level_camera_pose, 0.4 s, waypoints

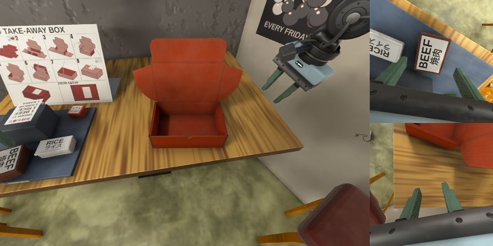R 256 273 344, -19 97 18, -49 -25 84, 41. L -535 350 200, -1 100 -1, -91 -1 -41, 92. Base. Head 0 50. Camera 456, 0 77 64, 100 0 0
R564568336481597518451475584041 L366588300499600499409499459092 B500500500 E500500

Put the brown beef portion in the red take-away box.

L366603300500600499409499459088
